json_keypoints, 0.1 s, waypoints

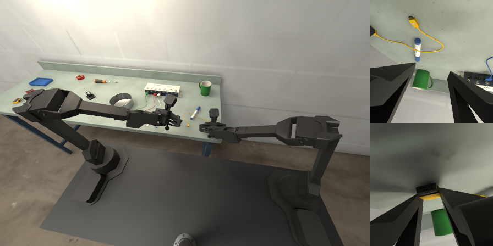R 382 -66 16, 76 14 -64, -18 98 0, 19. L 320 134 121, 69 -28 -66, 38 93 0, 37. Camera -132 12 641, 62 10 -78, 16 -99 0
{"right": {"points": [290.3, -81.8, 92.3, 385.0, -84.7, 16.1, 378.1, -46.4, 16.1]}, "left": {"points": [237.1, 167.4, 200.5, 330.9, 159.9, 120.7, 309.3, 107.2, 120.6]}}

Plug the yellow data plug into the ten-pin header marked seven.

{"right": {"points": [290.0, -81.0, 92.7, 383.6, -79.6, 16.3, 378.6, -51.0, 16.1]}, "left": {"points": [237.7, 167.9, 200.9, 330.8, 160.1, 120.3, 309.3, 107.3, 120.7]}}
